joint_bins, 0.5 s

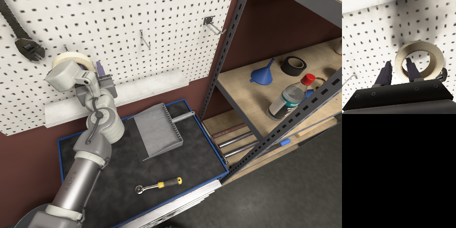R joints -111 99 -88 102 2 -37 96, 424 593 1382, 71 70 -7, -70 71 0, 40. Torso joints 471. Camera 116 238 1766, 54 16 -83, 35 -93 5

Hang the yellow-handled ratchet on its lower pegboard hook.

113 127 132 153 129 119 128 108 128
